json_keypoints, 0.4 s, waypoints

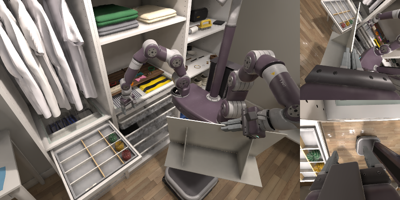R 381 -369 128, -2 -3 -100, -98 -17 2, 79. L 329 286 461, 23 -72 -65, -70 -59 41, 7. Base. Camera 813 470 959, -46 -62 -63, -78 62 -4
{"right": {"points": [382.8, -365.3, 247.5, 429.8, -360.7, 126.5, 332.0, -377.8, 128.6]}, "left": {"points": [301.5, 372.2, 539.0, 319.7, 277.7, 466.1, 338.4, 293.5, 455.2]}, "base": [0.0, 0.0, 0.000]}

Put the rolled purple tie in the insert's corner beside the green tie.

{"right": {"points": [246.6, -412.6, 264.8, 291.1, -424.4, 143.4, 192.5, -413.1, 146.7]}, "left": {"points": [300.6, 372.5, 539.5, 321.3, 279.8, 465.5, 335.3, 291.6, 457.4]}, "base": [-0.1, -0.1, 0.000]}
